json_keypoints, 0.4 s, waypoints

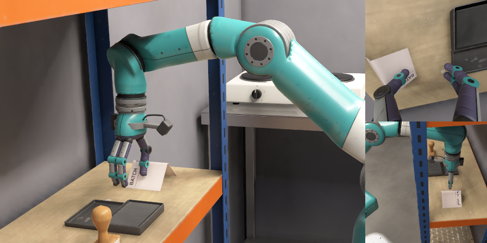R 393 -348 989, 6 4 -100, 81 59 8, 64, tips 0 -39 122, 10 39 123, -10 40 123. Camera 758 716 1380, -40 -88 -25, -91 42 -4
{"arm": {"points": [385.8, -353.6, 1108.4, 359.3, -373.2, 985.6, 427.4, -323.7, 992.0], "thumb": [0.0, -39.2, 122.2], "index": [9.7, 39.5, 123.2], "middle": [-9.7, 39.7, 122.9]}}

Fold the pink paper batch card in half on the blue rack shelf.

{"arm": {"points": [385.7, -354.2, 1131.7, 358.6, -374.0, 1008.8, 427.8, -323.7, 1015.3], "thumb": [0.0, -40.2, 122.2], "index": [9.7, 40.3, 122.9], "middle": [-9.7, 40.3, 122.7]}}
